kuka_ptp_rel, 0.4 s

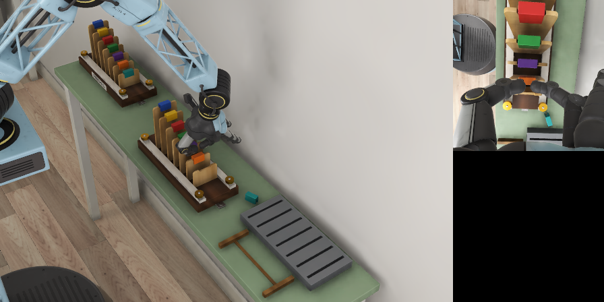R joints 43 38 21 114 7 41 -35, 593 -169 137, -2 34 -94, 100 7 1, 7, tips 0 -17 158, 30 123 158, 0 13 160, -30 120 161. Torso joints 569. Base. Camera -60 -1420 1284, 40 66 -63, 86 -51 0

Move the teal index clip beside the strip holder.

PTP_REL {A1 -6.69, A2 -1.90, A3 -6.18, A4 -0.42, A5 -4.15, A6 -3.50, A7 8.67}
GRIP(26.7)
SET_thumb({thumb_x 0.0, thumb_y -3.9, thumb_z -0.7})
SET_index({index_x 0.0, index_y -1.2, index_z 0.6})
SET_middle({middle_x 0.0, middle_y 3.4, middle_z -0.1})
SET_ring({ring_x 0.0, ring_y -1.5, ring_z 1.2})
